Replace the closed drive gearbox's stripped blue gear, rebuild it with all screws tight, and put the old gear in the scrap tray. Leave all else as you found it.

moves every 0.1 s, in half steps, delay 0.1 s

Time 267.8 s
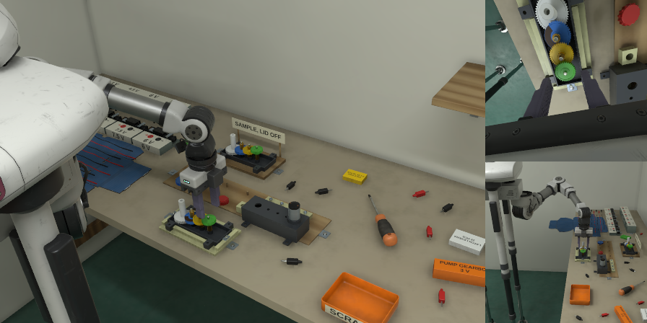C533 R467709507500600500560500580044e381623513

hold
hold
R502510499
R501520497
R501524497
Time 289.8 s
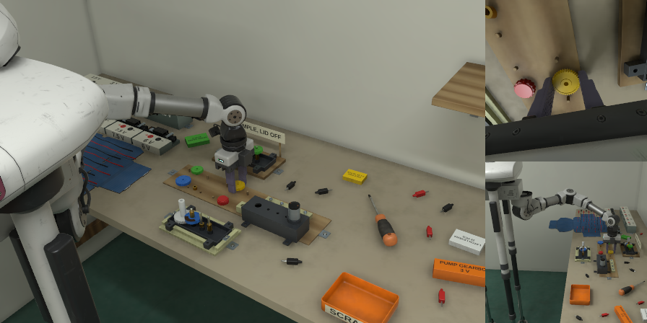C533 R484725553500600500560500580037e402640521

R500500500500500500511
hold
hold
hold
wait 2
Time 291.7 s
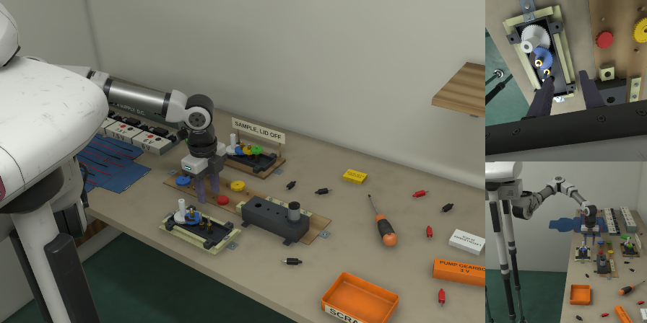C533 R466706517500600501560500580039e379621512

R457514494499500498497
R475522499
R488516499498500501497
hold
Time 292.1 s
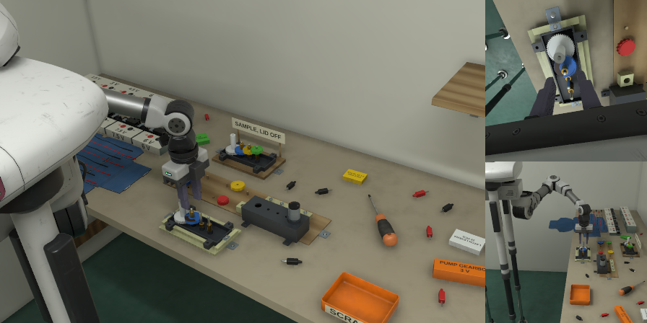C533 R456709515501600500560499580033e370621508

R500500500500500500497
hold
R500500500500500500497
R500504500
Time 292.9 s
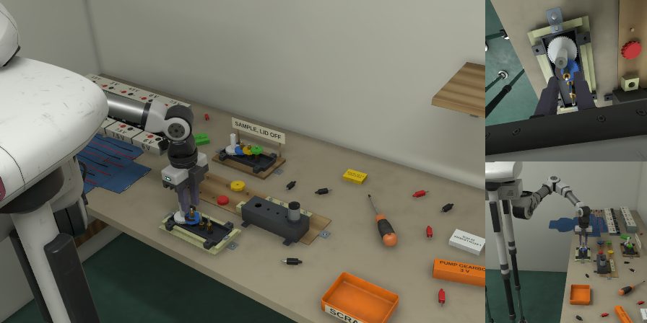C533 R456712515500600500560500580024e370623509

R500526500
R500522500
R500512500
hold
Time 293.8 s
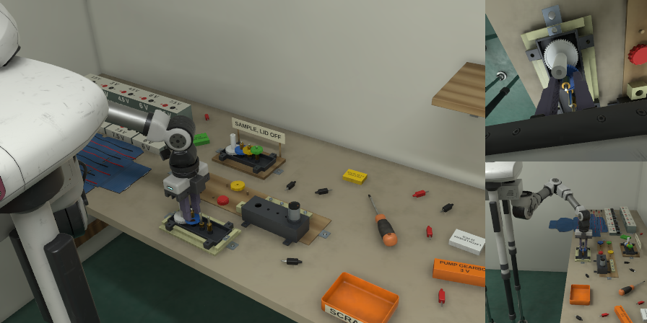C533 R456718515500600500560500580020e371626510

hold
R500500500500500500497
hold
R500500500500500500497
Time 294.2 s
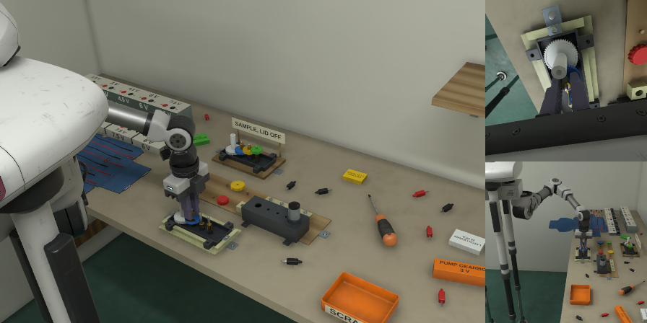C533 R456718515500600500560500580014e371626510

hold
R500500500500500500497
hold
hold
hold
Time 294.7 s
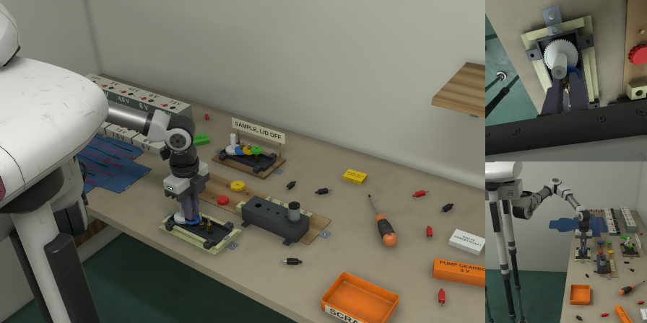C533 R456718515500600500560500580011e371626510

R500488500
R500476500
R500468500
R500468500
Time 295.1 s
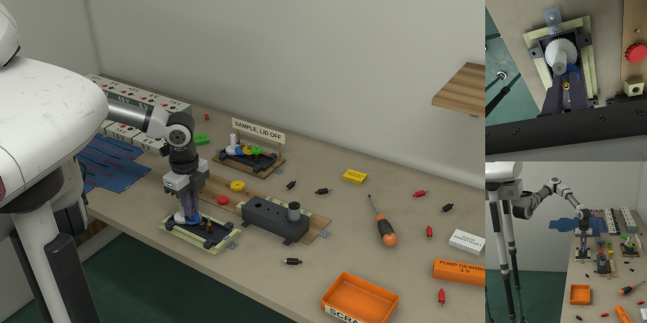C533 R456715515500600500560500580011e371625510

R505470497
R513474494
R535482481
R556492473
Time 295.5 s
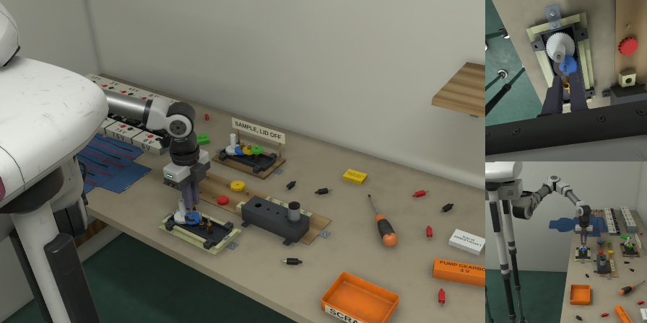C533 R458709514500600500560500580011e371622509

R567500483
R567504505
R558512541
R549520574
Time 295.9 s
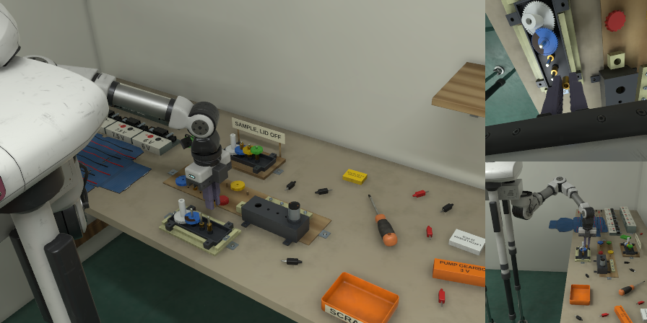C533 R472709513500600500560500580011e383622514

R544534594
R544544599
R538546586
R531542567
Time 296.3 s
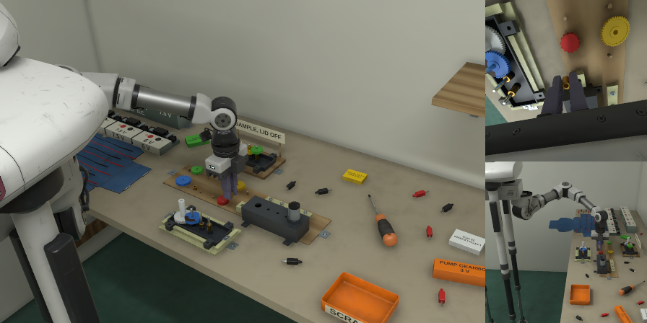C533 R481716532500600499560501580011e394630518

R518536542
R508530521
R504518507
hold
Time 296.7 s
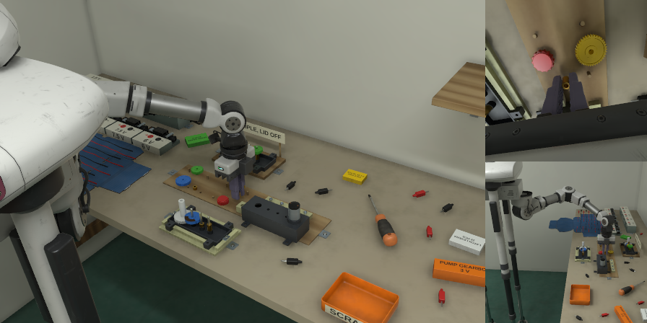C533 R484723540500600500560500580011e400637520

R500500500
hold
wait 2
R500502500
R500506500
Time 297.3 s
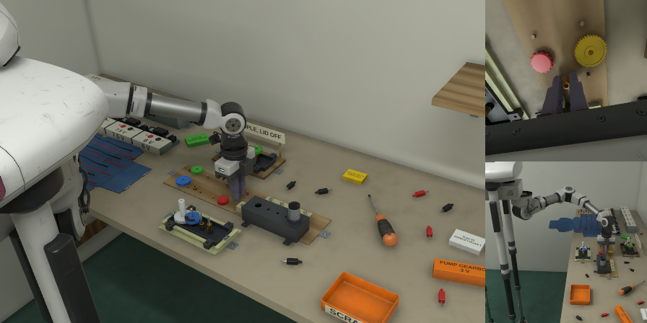C533 R484723540500600500560500580011e400637520

R500510500
R500512500
R500512500
R500510500
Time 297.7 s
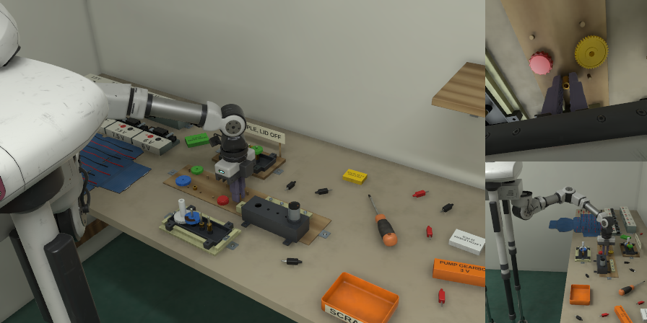C533 R484725540500600500560500580011e400638520

R500510500
R500500500
hold
hold
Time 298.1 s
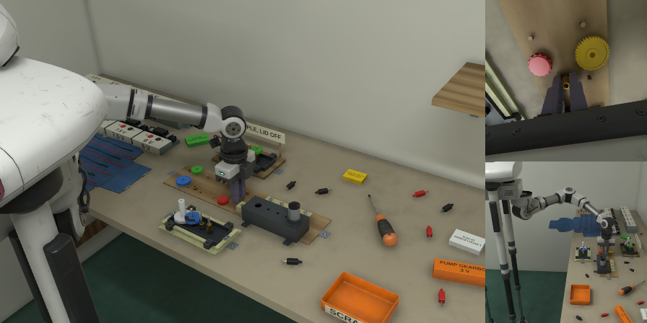C533 R484726540500600500560500580011e400638520

hold
hold
hold
R500500500500500500512
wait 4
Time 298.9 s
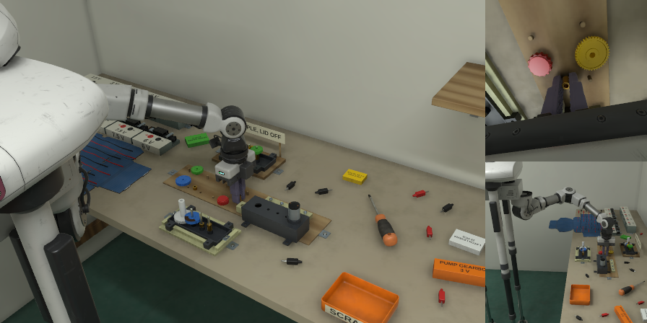C533 R484726540500600500560500580015e400638520

hold
R500496500
R499480498
R494464492500500500529
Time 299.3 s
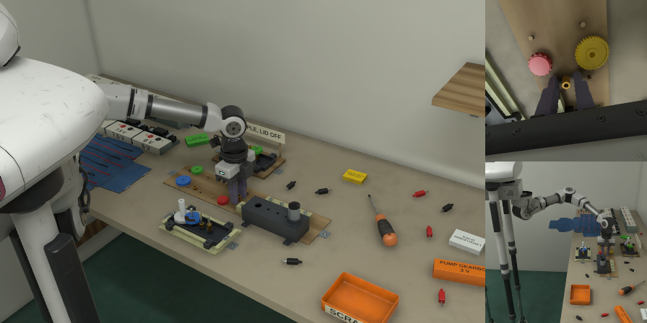C533 R484725540500600500560500580023e400638520

R481450474
R468442453
R454440433
R445446420
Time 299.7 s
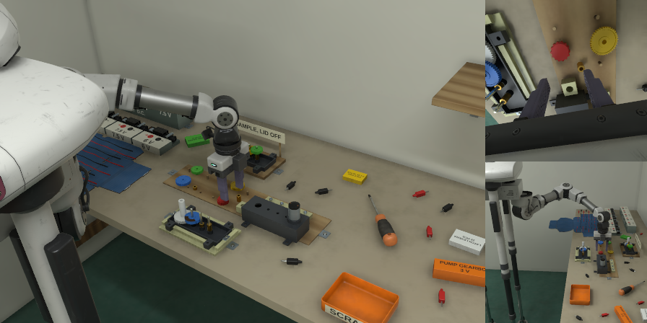C533 R480714533501600500560499580052e395631519

R438464414
R434484423
R428498448
R432506475
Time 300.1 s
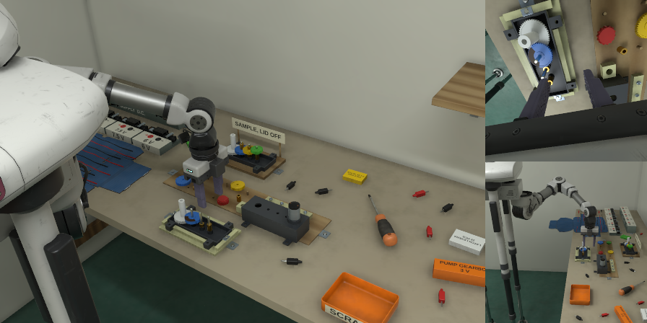C533 R465708515500600500560499580052e378622512

R445508496
R462506505
R482502504
hold
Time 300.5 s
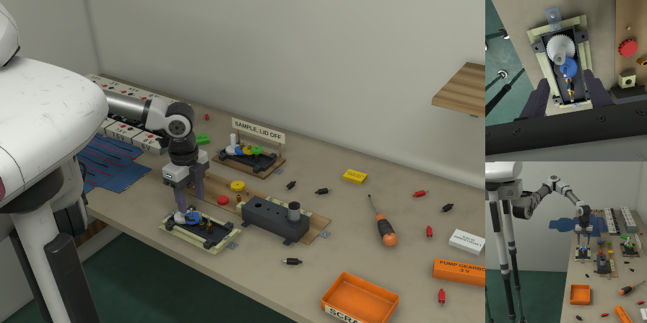C533 R456709515500600500560500580052e371621508

R500500500
hold
R500506500
R500520500
R500536500
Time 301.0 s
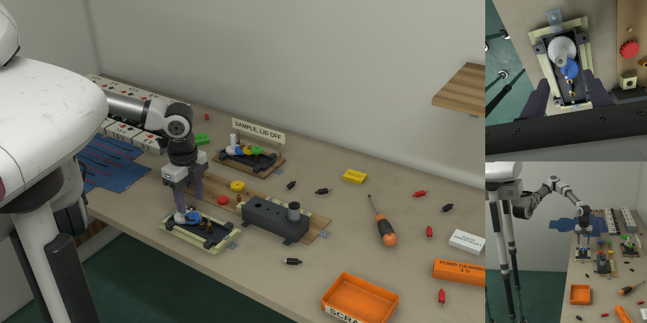C533 R456710515500600500560500580052e370622508

R500542500
R500540500
R500534500
R502526499
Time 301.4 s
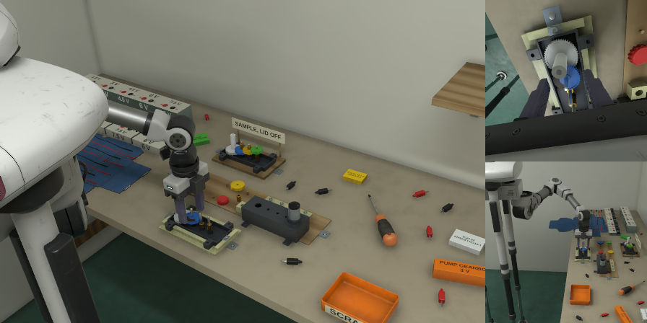C533 R456719515500600499560500580052e371626510

R502516499
hold
hold
R498498501501500502497
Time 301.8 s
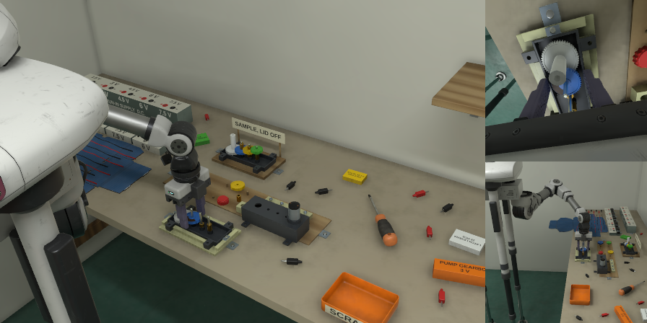C533 R456721515500600500560500580052e372628511

R498500501501500502496
R500500500
hold
R500500500500500500497
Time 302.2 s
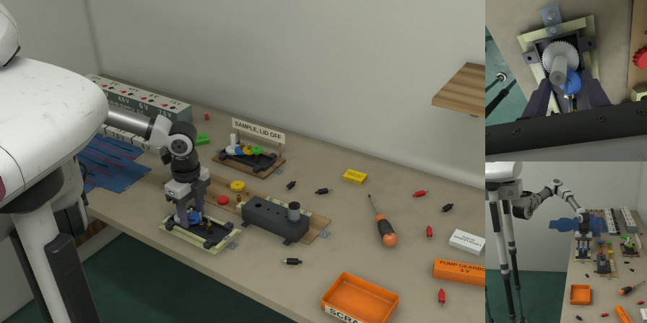C533 R456721515499600500560500580048e373628511

R500500500
R500500500500500500497
hold
R500500500500500500497
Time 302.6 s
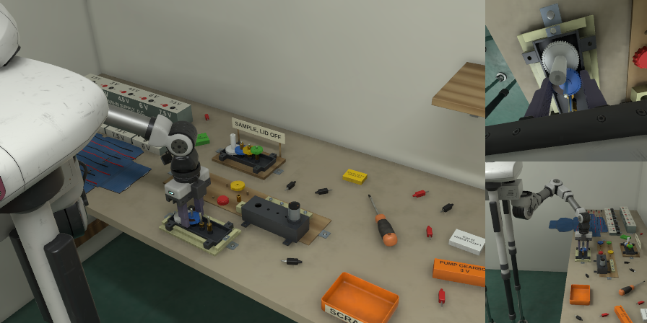C533 R456721515499600500560500580042e373628511

hold
hold
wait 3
R500488500
R500476500
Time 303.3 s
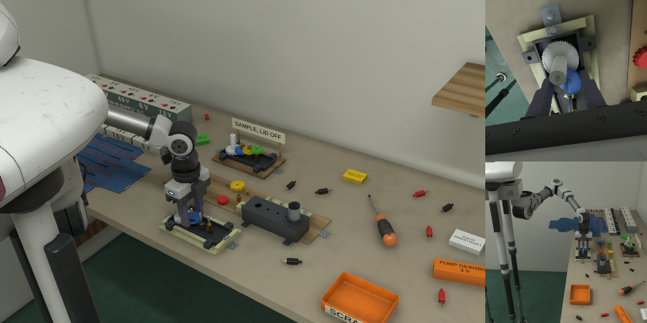C533 R456721515499600500560500580041e373627511

R500470500
R500468500
R500468500
R500468500
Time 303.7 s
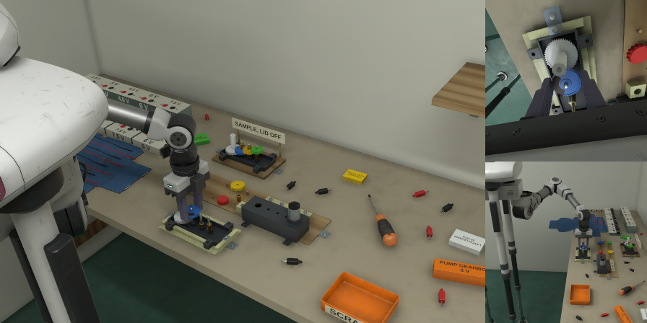C533 R456716515499600500560500580041e372624510

R500470500
R500470500
R498470501
R499466503
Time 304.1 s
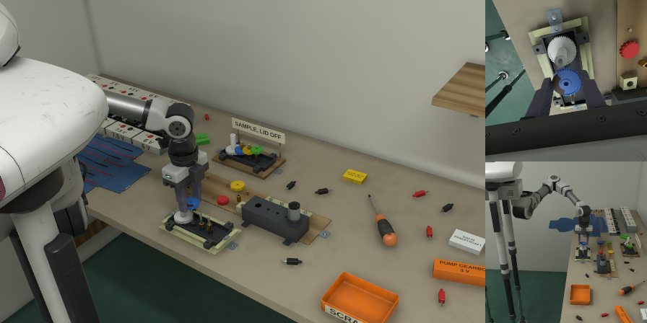C533 R456708515499600500560500580041e370620508

R502458504e488500495
R503452512e486514498
R507464528e493516504
R511482546
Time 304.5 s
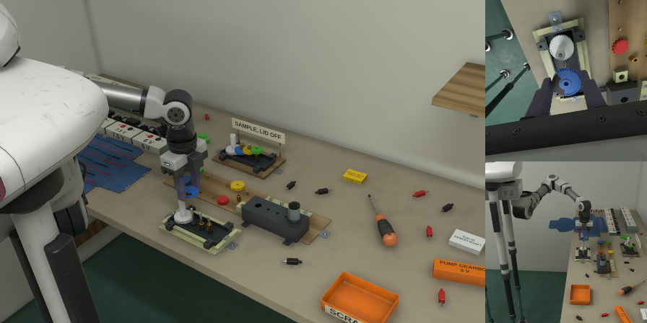C533 R456699517500600500560500580041e369621507

R522502572
R526518594
R529532606
R529542610
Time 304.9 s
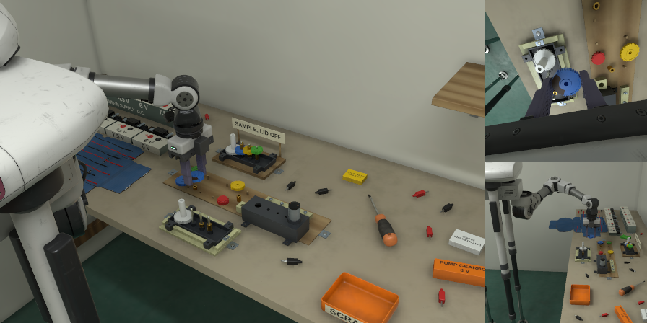C533 R460699530499600500560501580041e373624511

R530544608
R529542600
R522538576502500499500
R515538553
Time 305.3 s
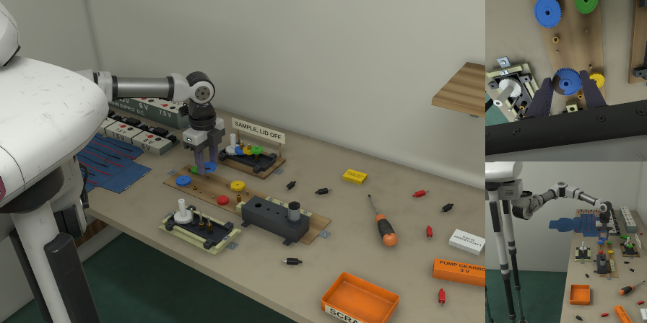C533 R466708552499600499560501580041e385633517

R509546531
R505554515
R503550505
R501538502
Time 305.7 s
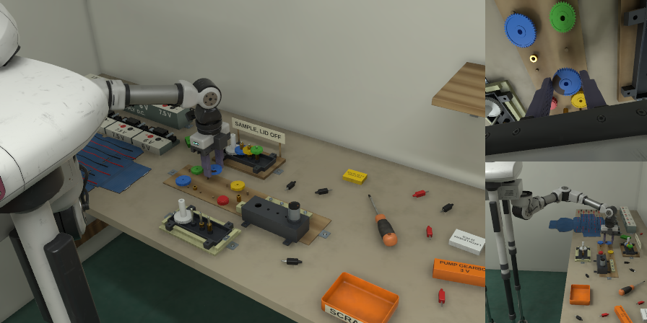C533 R468717560499600500560500580041e390639519

R501520502
R498508501
hold
hold
